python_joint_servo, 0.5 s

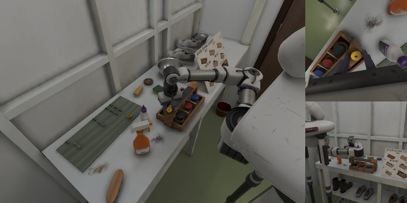R joints 75 91 -81 130 -84 97 -101, 600 -65 135, 0 -1 -100, 39 92 -1, 39. Torso joints 682. Base. Camera 205 398 795, 53 -47 -70, -68 -73 -3
arm.servo_j([1.303, 1.586, -1.411, 2.263, -1.458, 1.690, -1.768])
arm.gripper.move(0.039)
torso.move(0.682)
base.move(0.000, 0.000, 0.000)

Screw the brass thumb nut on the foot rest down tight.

arm.servo_j([1.302, 1.553, -1.395, 2.267, -1.476, 1.717, -2.645])
arm.gripper.move(0.000)
